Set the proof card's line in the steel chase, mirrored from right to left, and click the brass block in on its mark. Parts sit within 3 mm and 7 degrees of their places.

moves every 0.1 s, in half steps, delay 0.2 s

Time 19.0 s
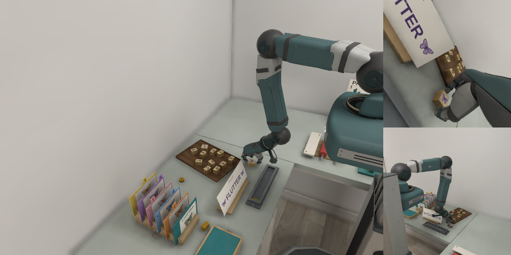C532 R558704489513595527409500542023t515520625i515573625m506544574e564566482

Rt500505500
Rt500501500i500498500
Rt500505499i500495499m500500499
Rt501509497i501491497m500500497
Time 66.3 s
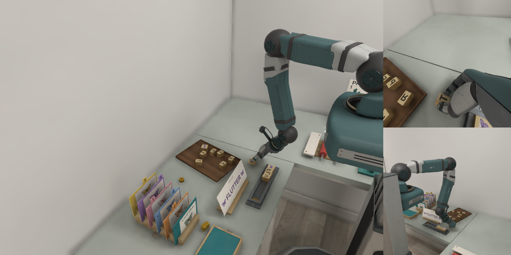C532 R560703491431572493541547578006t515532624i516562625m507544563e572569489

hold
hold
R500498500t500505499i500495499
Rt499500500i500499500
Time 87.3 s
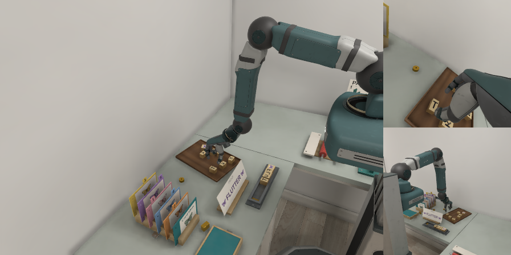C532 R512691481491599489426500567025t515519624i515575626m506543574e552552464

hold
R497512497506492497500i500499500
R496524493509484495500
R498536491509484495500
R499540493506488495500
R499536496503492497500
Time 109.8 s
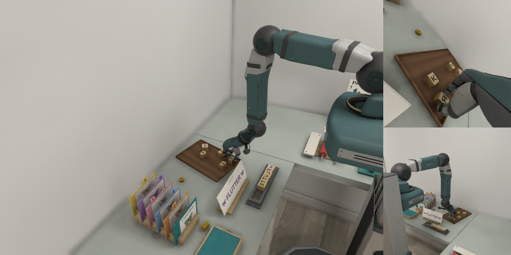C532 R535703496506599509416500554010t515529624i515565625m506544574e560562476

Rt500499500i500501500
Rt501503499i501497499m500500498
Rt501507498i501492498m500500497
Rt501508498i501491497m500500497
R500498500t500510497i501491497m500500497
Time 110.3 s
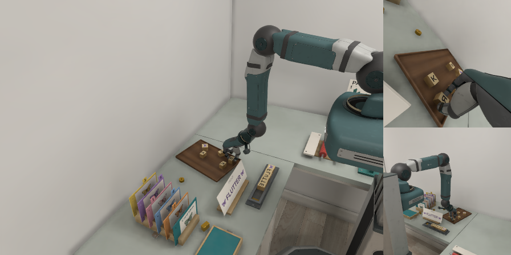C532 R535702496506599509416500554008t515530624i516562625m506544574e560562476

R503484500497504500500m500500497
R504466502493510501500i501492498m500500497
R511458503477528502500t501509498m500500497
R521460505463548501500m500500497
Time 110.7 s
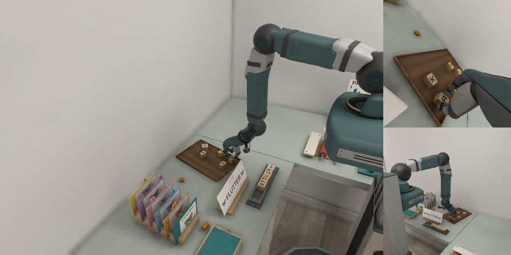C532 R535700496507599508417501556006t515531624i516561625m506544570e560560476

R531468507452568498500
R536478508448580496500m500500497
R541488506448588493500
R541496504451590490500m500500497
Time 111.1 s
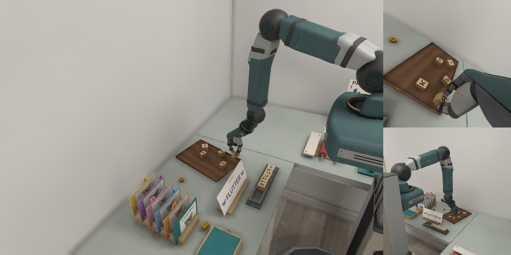C532 R540693495503597478444521580006t515531624i515562625m507544567e564550478

R541500501455592486500
R543502499460592482500
R543504497463592477500
R540508494466592471500
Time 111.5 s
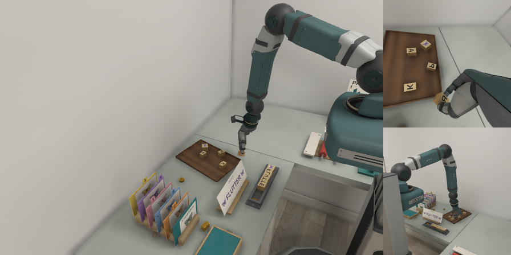C532 R548691494482583447513555582006t515531624i515562625m507544563e570546482

R537512491469592466500
R536514489474590462500
R532520487481578461500
R523526487486564464500
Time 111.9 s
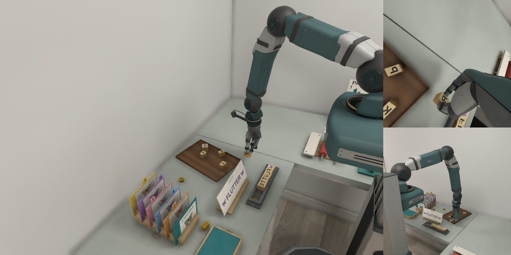C532 R556693493464578448571559539006t515531624i515562625m507544563e573550486

R515532489491544473500
R507534493495526483500
R504528496498512491500
R502518496
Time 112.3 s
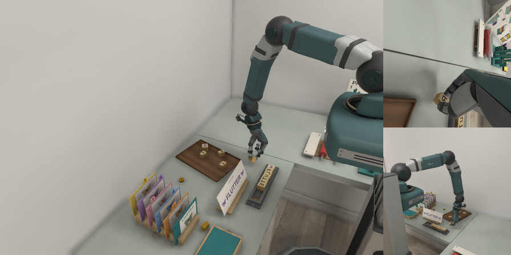C532 R560699491463581455589545508006t515531624i515562625m507544563e572557487

R499512493
R498508489500496500500
R498504491
R499502496
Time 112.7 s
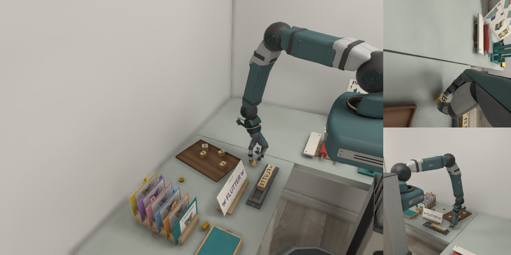C532 R560703490464582455590543506006t515531624i515562625m507544563e571562487

hold
hold
Rt501507498i501493498m500501499
R500498500t500502499i500498499m500501500
Rt500499500i500501500m500499500
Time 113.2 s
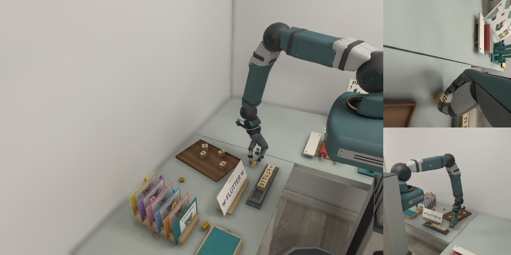C532 R560703489464582455590543506006t515531624i515562625m507544563e570562487

R500496500t500497500i500503500m500499501
R500494500t500495500i500505500
R500492500t500488500i500512500m500501504
R500488500t500491500i500510500m500500506
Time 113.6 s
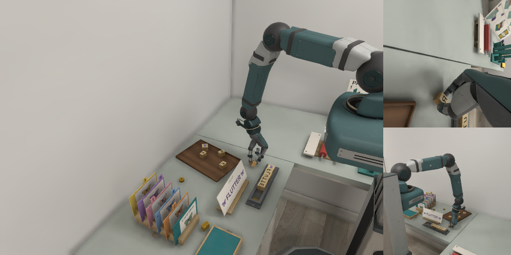C532 R560702489464582455590543506010t515529624i515564625m507544563e570561487

R501480501503498503500m500499507
R503464500509488513500m499500506
R507452499518476526500m499500504
R510458499531460540500m500500503
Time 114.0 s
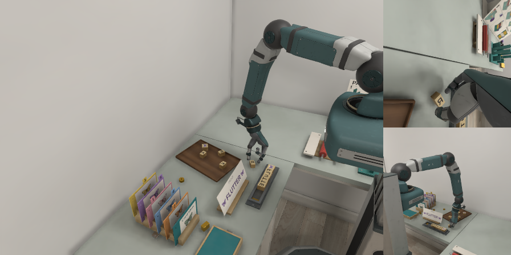C532 R560699489463582456589545508024t515520624i515575625m507543570e571556486

R513472499543446545500
R514484498552440542500
R513492499558440537500
R511496498562440530500
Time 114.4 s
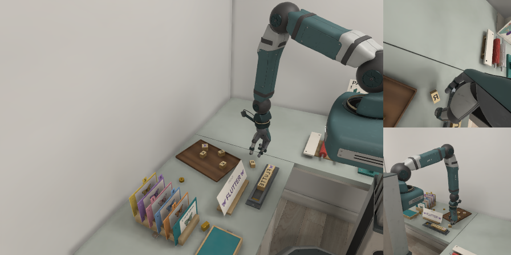C532 R562691489453580462565560547025t515519624i515575625m506543574e576544486

R510498496567442523500
R509500495566448516500
R507502493563454510500
R506504495554464506500
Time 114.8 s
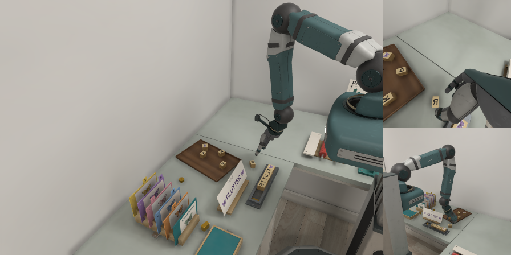C532 R564690490451583476528542586025t515519624i515575625m506543574e576549488

R503506494541474504500
R500510497525486501500
R500510497513494502500
hold
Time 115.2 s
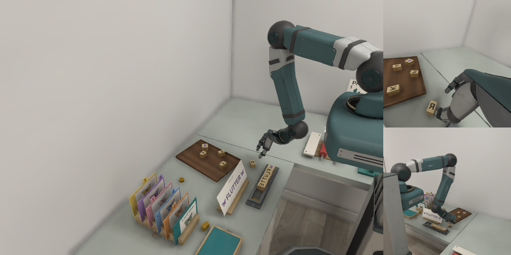C532 R565691489451587496499504600025t515519624i515575625m506543574e575565490

R500502500501500501500
hold
hold
hold
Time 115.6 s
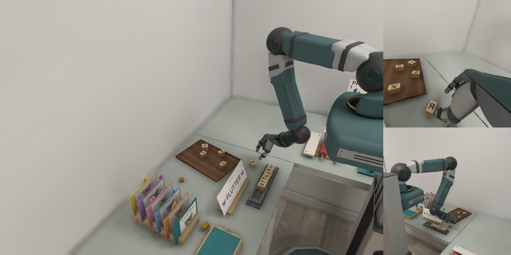C532 R565692489450587499498500600025t515519624i515575625m506543574e575567491

R485510498500496500500t501501500i500499500
R472520496500492500500m500500499
R471532494500490500500m500501500
R476538495500492500500t500501500i500499500m500500499
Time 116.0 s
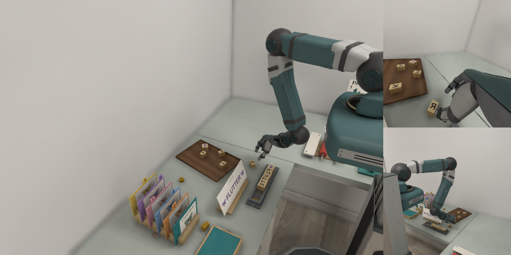C532 R563694489450587498495500600024t515519624i515574625m506543574e573569489

R486538496t500500501i499500500m500500501
R493532498500498500500
R497522500
R500514500
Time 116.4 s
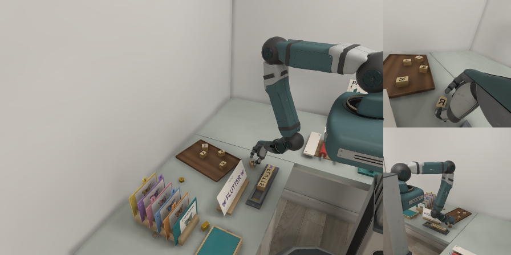C532 R559702488451587496491500600024t515520625i515574625m506543574e570576487

Ri501500500
hold
hold
Rt500506499i500490500
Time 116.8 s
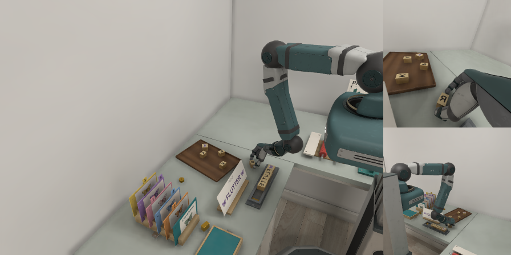C532 R559704488451587496491500600024t515520625i515574625m506543574e570578487

hold
Rt500505500i500496500
Rt499500500i500499500
Rt500502499i500496499m500500499
Rt500506498i501492498m500500497
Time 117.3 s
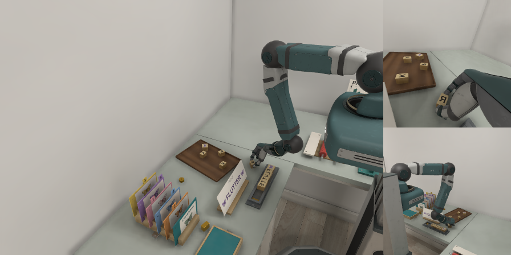C532 R559704488451587496491500600016t515524624i515567625m507543574e570577487

Rt501510498i501490497
Ri501491498m500500497
R500492497m500500497
R500480494500498500500m500500497
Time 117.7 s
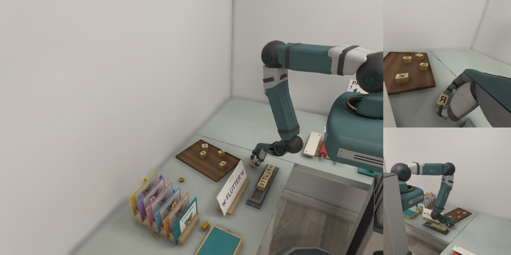C532 R559704488451587496491500600015t515525624i516565625m507544572e570577487

R504466480503494497500m500500497
R508456461507486496500m500500497
R509454432513476496500
R510462407521466497500m500500497
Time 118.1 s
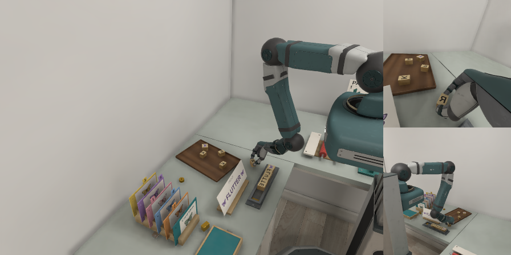C532 R559700486451587496489499599014t515525624i515565625m507544568e570574487

R510474389527454494500
R505482383529442487500
R497490387526436482500m500501498
R487496396525434480500
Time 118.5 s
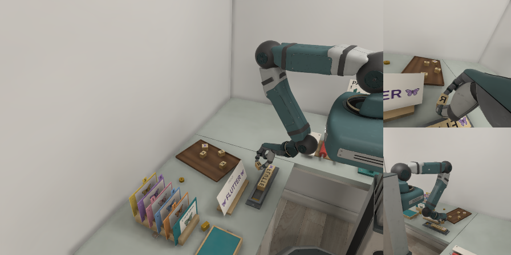C532 R562692469456590497466486593014t515525624i515565625m507544565e562577480

R479500417523440484500
R475504439520452490500
R476508462514468495500
R484508479506482497500
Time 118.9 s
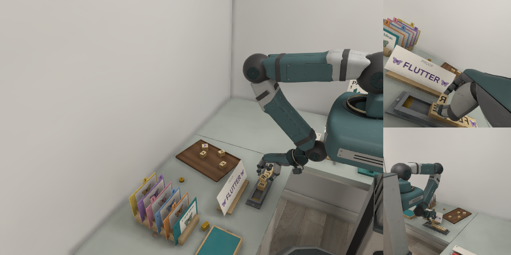C532 R560690446471596499424477561015t515525624i515565625m507545563e547580458

R492506491
R496502498500498500500
hold
hold
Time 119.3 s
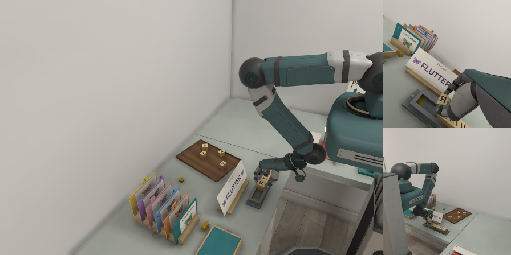C532 R557692443472596500417476550015t515525624i515565625m507545563e545581454

R500500500
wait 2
R500516500
R499530501
R499528501
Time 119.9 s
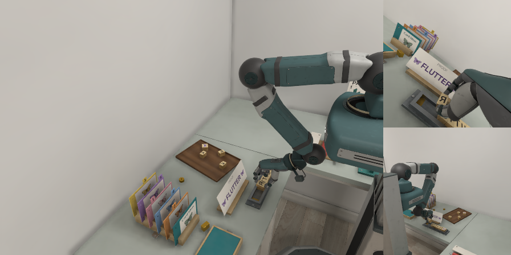C532 R557693443472596500417476550015t515525624i515565625m507545563e545582453

R500518500
R501512499
R501508499499500499500
R501504499497500494500
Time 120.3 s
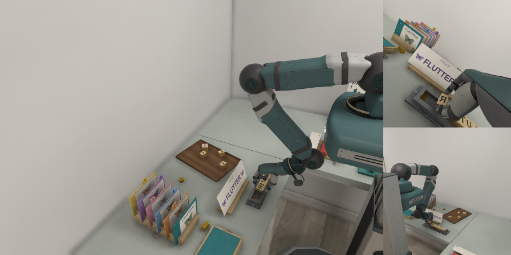C532 R557697443472596500417476550015t515525624i515565625m507545563e545585453

R501500499496500493500
R500500500494500487500
R499504501492500483500
R496508501491500481500
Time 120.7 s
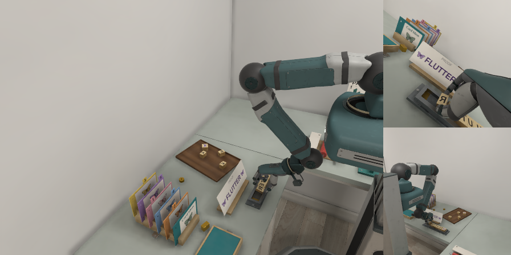C532 R557698442476597498416480551015t515526624i515566625m507545563e545584453

R494510503491500481500
R493508504492500483500
R494508505495500486500
R500506508498500491500
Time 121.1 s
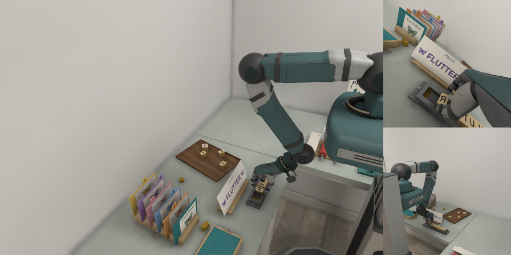C532 R556700443489599493415494552014t515526624i515567625m507545563e544576453

R504504510502500496500
R508504512503500497500
R508504512503500497500
hold
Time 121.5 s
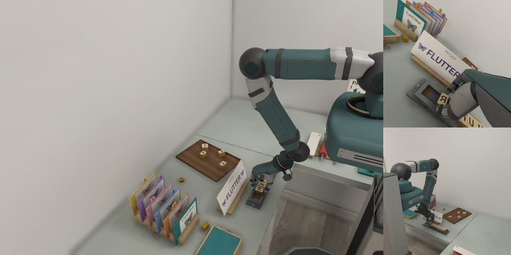C532 R557701445495600492414500552014t516526624i515566625m507545563e545573455

hold
R501500501
hold
Rt500506499i501493498
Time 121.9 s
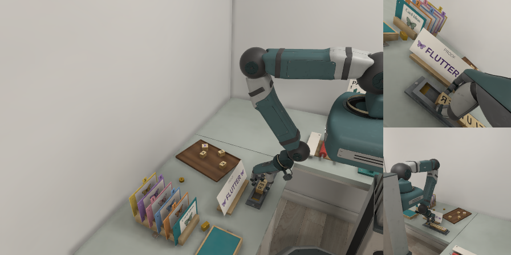C532 R557701445496600493414500552014t516526624i515566625m507545563e546573456

Rt500502500i500498500
R501498501t500499500i500501500
Rt500497500i500503500
R500496500t500495500i500505500
